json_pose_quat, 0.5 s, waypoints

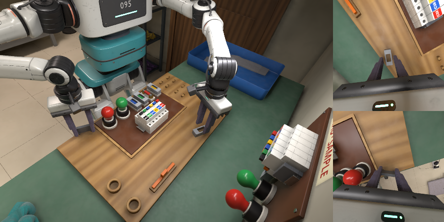R 297 -329 41, 0 0 -100, -37 -93 0, 47. L 584 2 60, 0 0 -100, -95 33 0, 38. Base. Camera 765 -440 613, -43 52 -74, 71 70 8
{"right": {"position": [0.297, -0.329, 0.041], "rotation": [0.001, 0.982, -0.190, 0.001], "gripper": 0.047}, "left": {"position": [0.584, 0.002, 0.060], "rotation": [0.001, -0.580, 0.814, -0.002], "gripper": 0.038}, "base": [0.000, 0.000, 0.000]}

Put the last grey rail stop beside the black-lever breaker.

{"right": {"position": [0.304, -0.322, 0.121], "rotation": [0.000, 0.980, -0.198, 0.000], "gripper": 0.037}, "left": {"position": [0.583, 0.001, 0.059]}}
